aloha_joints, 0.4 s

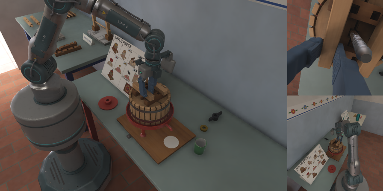R joints 45 27 93 -6 64 44, 402 -405 268, -12 -1 -99, 99 7 -12, 24. Torso joints 102. Base. Camera -22 -1012 904, 41 63 -66, 83 -56 -2
[0.786, 0.477, 1.620, -0.103, 1.120, 0.764, 0.26, 0.102, 0.000, 0.000, 0.000]

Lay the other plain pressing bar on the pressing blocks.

[0.802, 0.468, 1.653, -0.062, 1.062, 0.730, 0.00, 0.102, 0.000, 0.000, 0.000]
